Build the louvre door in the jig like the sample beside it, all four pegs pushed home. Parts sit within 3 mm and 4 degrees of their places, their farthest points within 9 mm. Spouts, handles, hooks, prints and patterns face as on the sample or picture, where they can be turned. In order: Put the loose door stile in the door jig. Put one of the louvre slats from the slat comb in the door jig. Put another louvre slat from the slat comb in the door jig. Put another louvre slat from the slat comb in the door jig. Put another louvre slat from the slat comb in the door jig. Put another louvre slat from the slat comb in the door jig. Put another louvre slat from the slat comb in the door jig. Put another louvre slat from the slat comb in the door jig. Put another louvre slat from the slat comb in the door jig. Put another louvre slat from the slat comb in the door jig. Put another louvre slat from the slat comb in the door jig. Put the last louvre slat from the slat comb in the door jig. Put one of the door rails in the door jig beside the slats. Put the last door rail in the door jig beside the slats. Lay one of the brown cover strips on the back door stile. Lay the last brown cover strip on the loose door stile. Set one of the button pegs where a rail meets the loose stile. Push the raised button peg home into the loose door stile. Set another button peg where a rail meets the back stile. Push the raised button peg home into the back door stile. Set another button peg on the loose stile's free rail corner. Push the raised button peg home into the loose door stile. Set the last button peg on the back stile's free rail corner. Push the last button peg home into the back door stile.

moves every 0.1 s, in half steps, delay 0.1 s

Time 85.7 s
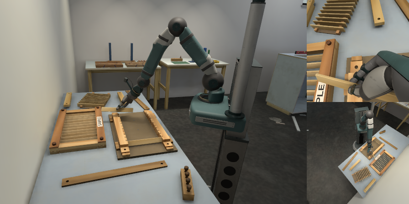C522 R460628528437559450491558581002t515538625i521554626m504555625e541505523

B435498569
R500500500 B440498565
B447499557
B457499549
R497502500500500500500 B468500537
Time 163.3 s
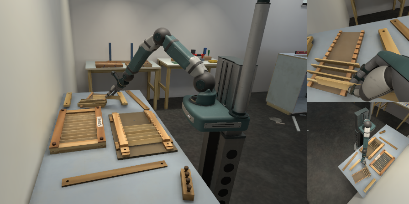C522 R428628589429566475504540592002t516538624i521554626m504556625e516516543

R576500420493500500500
R576500420493502500500
R575500421493500500500
R575502421492500497500
R570502425494500498500
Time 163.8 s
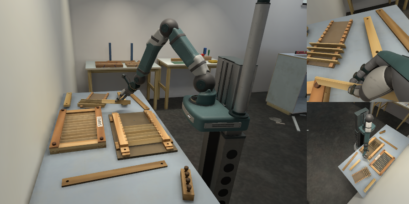C522 R449628570429564472505544590002t516538624i521554626m504556625e524505535

R565500431494500498500
R550500445496498499500
R533500460t501508497
R517502478497500500500t501510497m501496498
R507502490498500499500t501507498i499494497m500497498
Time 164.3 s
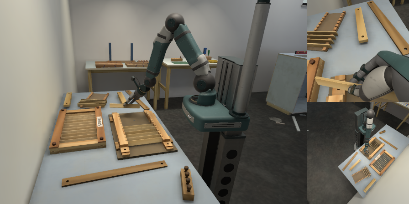C522 R462628556429564469504547588002t516537624i521553626m504555625e528501531

Ri499494498
Rm500498499
hold
B496500505
B488500519
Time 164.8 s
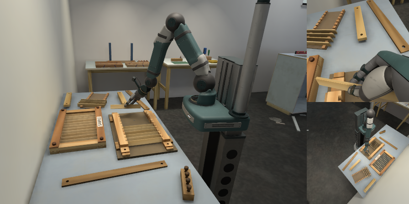C522 R463628555430564469505548588002t516537624i521553626m504555625e528500530

R501498498 B476499538
B465498555
B457498564
R500500500 B455497567
R500500500 B457497566
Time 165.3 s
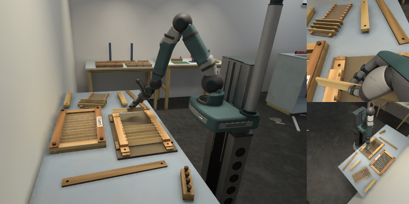C522 R474628536437564456488548587002t516537624i521553626m504555625e543500523

R498500499 B463498557
B472499541
B484499524
R497502500
R497502500
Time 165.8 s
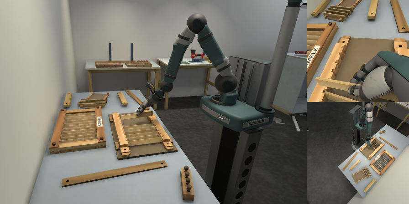C522 R484628523443564448477548585002t516537624i521553626m504555625e553500520

hold
hold
hold
hold
hold
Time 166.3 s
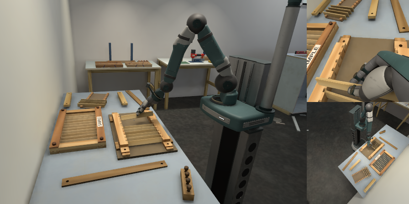C522 R483628523443564449477548585002t516537624i521553626m504555625e553500520

R497504510499502502500
R494510521500506503500
R491520528499508504500
R491526526498508503500
R496526512498506503500
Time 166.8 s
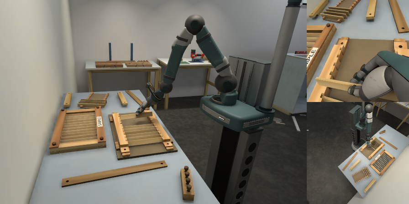C522 R482631527439562451480548586002t516537624i521553626m504555625e549504523

R502520501
hold
R501504498
hold
R500500500
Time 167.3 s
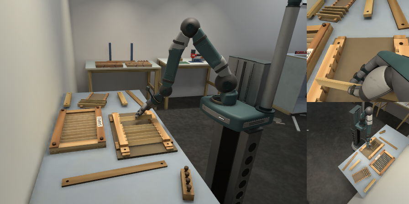C522 R482634528438561451481548585002t516537624i521553626m504555625e546506523

hold
R502500501499502504500
R503504500497504508500
R505510496
R508512493
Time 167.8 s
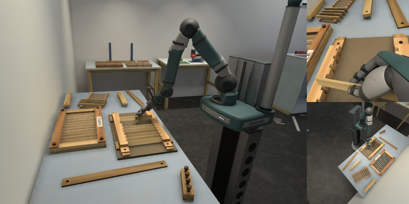C522 R482635528435559452481549585002t516537624i521553626m504555625e545507523

R505514494498500499500
R503514492499498494500
R500518490
R500522487499498494500
R501526486498498496500
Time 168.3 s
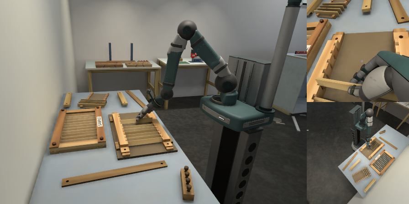C522 R483640525438560450481550584002t516537624i521553626m504555625e542510523

R504526485
R503518490
hold
R500500500500500500500
Ri500493497
Rt501505499i500495498m500499500
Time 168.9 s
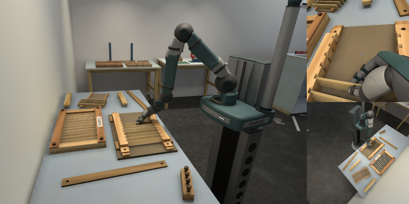C522 R483643523438560449481551584002t516537624i521553626m504555625e539512522

Rt500502500i500499500
Rt500499500i499501500m500501500
Rt500497500i499503500m500504500
Rt500496500i500505500m500506500
Ri500504500m500505500
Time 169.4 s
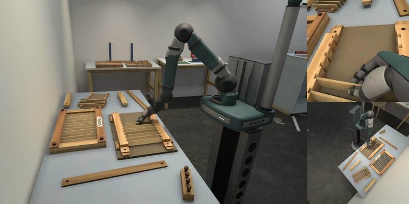C522 R483643523438560449481551584008t515534625i520556626m504556624e539512522

Rt500499500m500505501
Rm500505501
hold
Rm500506502
R499500502
R497486508m499506502
R495468514501502498500m499506502
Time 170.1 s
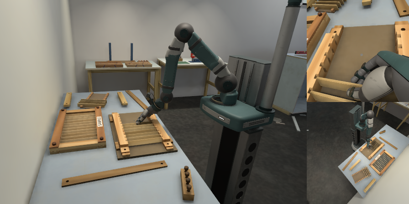C522 R483643524438561450481551584012t515533625i521559626m505560624e540511523

R495442514i500503500m500501501
R492428517502502501500m500498500
R479444541504504501500i500502500
R461472571504508501500
R447490593504512501500
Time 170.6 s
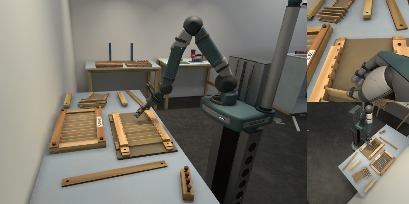C522 R480629531437562453483549586014t515533625i521561626m504562626e550503524

R445498599506512502500
R448500601506510502500
R448502601507510500500
R447502603507510500500i501499500
R447500603507508500500
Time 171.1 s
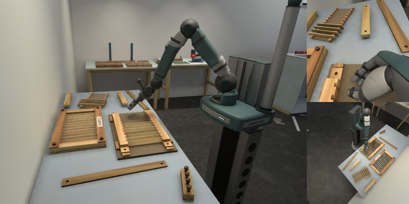C522 R464629558433564463492544589014t516533625i521561626m504562626e546509534

R449500604507508500500
R449500604507506500500
R450500603507506500500
R448500601507506500500
R447500603507504500500
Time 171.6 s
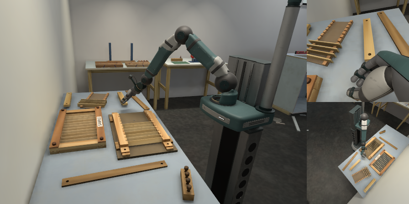C522 R451629581431565469496539592014t516533625i522560626m504562626e541519545

R447500603507504500500
R448500601507504500500
R448500601507504500500
R447500603507502500500
R448500601507502500500
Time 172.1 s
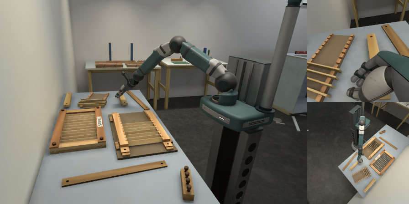C522 R437629607431567475499534594014t515533625i522560626m504562626e535536555

R453500595507502500500
R457500583507502500500
R467500563
R479500541
R490500520502500501500
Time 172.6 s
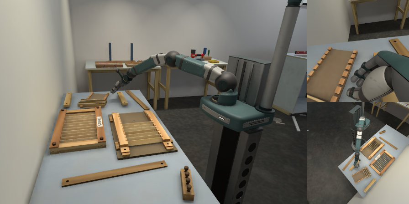C522 R426630628431569479500530595014t516533625i522560626m504562626e532557562

R498500506
hold
hold
B501500500
B509500500
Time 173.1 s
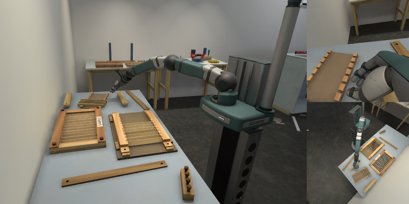C522 R426630629431569479500529596014t515533625i522560626m504562626e532558562

B524500501
B540500504
B551501510
B556501510
B554502509
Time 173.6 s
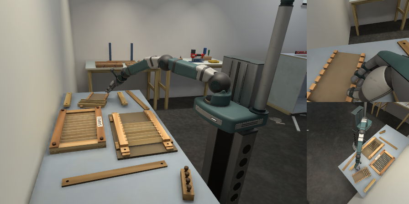C522 R409630622430569480501529596014t515533625i522560626m504562626e514558555

B545502507
B531502506
B515502503
hold
hold
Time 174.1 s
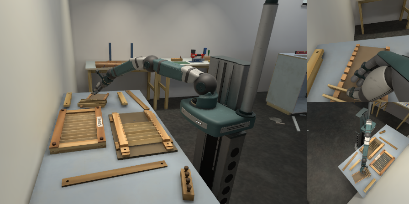C522 R394630613431569479499529596014t515533625i522560626m504562626e501558548

hold
R498500499
hold
hold
hold
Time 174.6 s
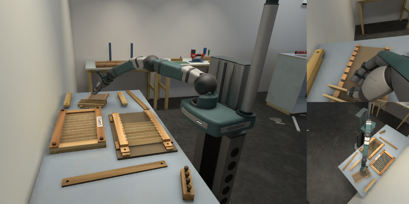C522 R395629614431569479500529596014t515533625i522560626m504562626e501558548

hold
hold
R502512501 B500500500
R502526501
R503540500500500500500
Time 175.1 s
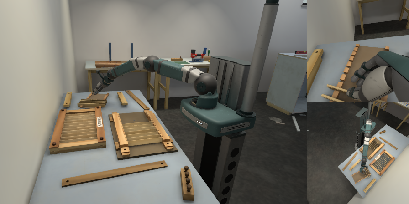C522 R395632615431569479500529596014t515533625i522560626m504562626e501560548

R501544498
R503540500
R500528500
R500514500
hold
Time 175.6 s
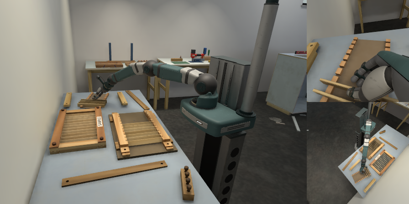C522 R395640614431569479500529596014t515533625i522560626m504562626e501565549

hold
hold
R502510501501498498500
R502520501500498497500
R502526501
R499522502
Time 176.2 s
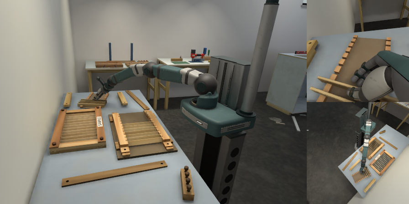C522 R395643615432570478500529596014t515533625i522560626m504562626e500569549

R500514500
hold
hold
Rt500506499i500494499m500496500
hold
Rt500506500i500494500m500495500
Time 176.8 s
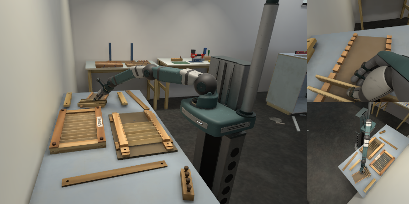C522 R395645615432570479500529596008t516535624i522557625m504558625e500571549

Rt499499500i500496500m500496500
Rt499501500i499500500m500501500
Rt500505498i499498499m500500499
Rt501511497i499497498m500499499
Rt501511496i500494498m500498499
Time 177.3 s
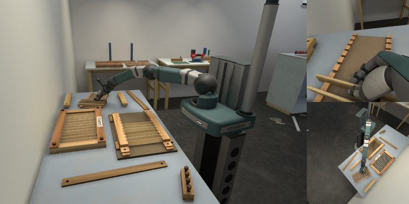C522 R395645615432570478500529596004t515537624i521555625m504556625e500571549

R500494500m500497499
R500480503i500494498
R499460504500500500500t501508498i499495498
R500438503t500506498i499496498
R509430492
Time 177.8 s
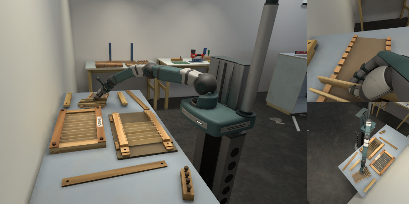C522 R395640615432570478500529596002t516538624i521554625m504556625e501565549

R524434475498500499500m500498499
R545452454496502499500
R565474431493504500500t500507498i500495498
R577492418493504500500t501508498i500494498m500497499
R580500415493502500500t501509497i500493498
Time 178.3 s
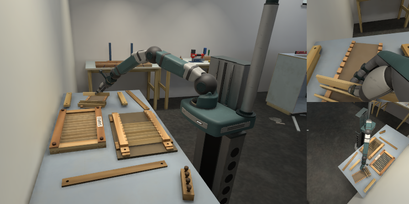C522 R406628605431569478501532595003t515538624i521555625m504556625e506536543

R580502415491502498500
R580502415491502498500
R578502416491502498500
R578502416491502498500
R578502414491502498500
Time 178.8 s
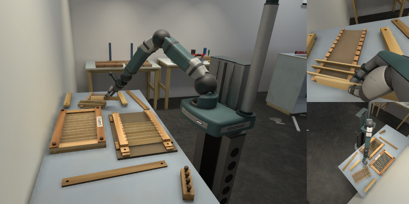C522 R429628582431567475504538592002t516538624i521554625m504556625e515517535

R578500414493502500500
R578500414493500500500
R578502416492500497500
R574502418492500497500
R569502422493500500500
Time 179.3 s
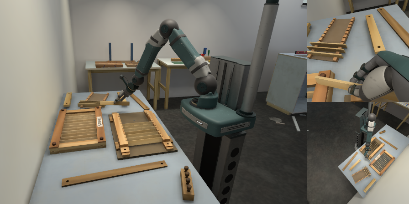C522 R448628563431567472506543590002t516538624i521554625m504556625e523505526

R556500437494500498500
R538500456
R519500475t500507498i499494498
R507502488t500505499i499495498
R501500496498500499500
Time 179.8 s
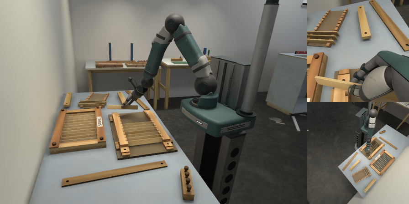C522 R459628551431566470506546588003t515538624i521554625m504556625e527502522

R498500499t500506498m500498499
Ri500496498
B496500505
B486500517
B471499536
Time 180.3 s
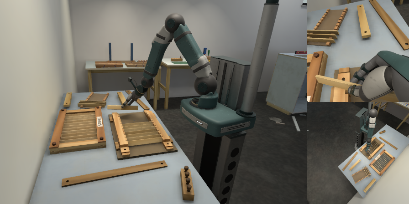C522 R459628550432566469506547588003t515538624i521554625m504556625e528502522

R504498501 B456498554
R504498498 B446497566
B443496569
B445496568
B452497558
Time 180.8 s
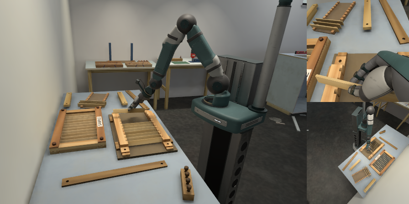C522 R475628535440566454485547587003t515538624i521554625m504556625e548502523

B463498543
R497500500 B478499526
hold
R496502499
hold
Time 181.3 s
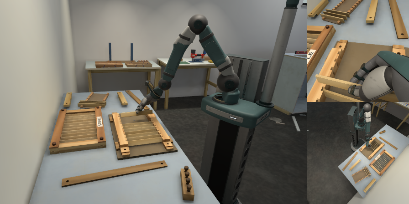C522 R482628530444566449478547585003t515538624i521554625m504556625e555502525

hold
hold
hold
R500500500
hold
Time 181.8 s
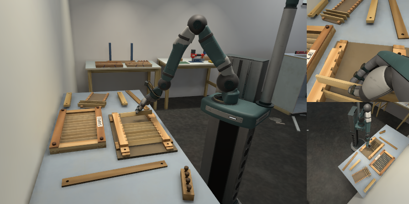C522 R482628531444566450478547586003t515538624i521554625m504556625e555502525

hold
hold
R496504509502500501500
R491510518502502501500
R488518526503502502500
